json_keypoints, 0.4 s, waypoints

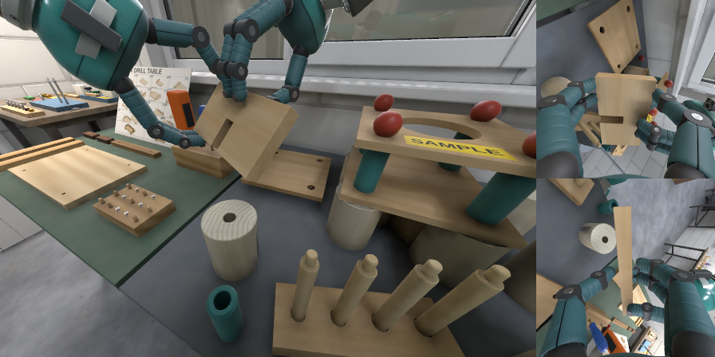R 432 20 260, -38 53 -76, -48 59 65, 28, tips 0 -23 145, 12 22 147, -12 22 147. L 457 82 245, 44 -63 -64, 37 -53 76, 75, tips 0 46 146, 12 -46 147, -12 -46 147. Base. Head 0 34. Camera 196 0 303, 82 0 -57, 0 -100 0
{"right": {"points": [477.2, -43.1, 351.4, 443.1, 6.6, 244.9, 420.1, 34.4, 275.9], "thumb": [0.0, -22.9, 145.4], "index": [11.5, 21.8, 146.7], "middle": [-11.5, 21.8, 146.7]}, "left": {"points": [404.0, 157.3, 322.0, 474.3, 57.3, 280.9, 438.9, 107.0, 208.5], "thumb": [0.0, 45.7, 145.6], "index": [11.5, -45.8, 146.6], "middle": [-11.5, -46.3, 146.7]}, "base": [0.0, 0.0, 0.000], "head": [-0.001, 0.601]}

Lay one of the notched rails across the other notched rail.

{"right": {"points": [475.6, -40.8, 348.0, 438.0, 13.2, 246.3, 422.2, 32.3, 267.5], "thumb": [0.0, -14.8, 145.4], "index": [11.5, 13.9, 146.7], "middle": [-11.5, 13.9, 146.7]}, "left": {"points": [403.8, 157.3, 321.7, 471.5, 60.8, 275.4, 441.2, 103.3, 213.4], "thumb": [0.0, 28.2, 143.6], "index": [11.5, -32.0, 145.7], "middle": [-11.5, -31.9, 145.6]}, "base": [-0.5, 0.3, 0.000], "head": [-0.004, 0.598]}
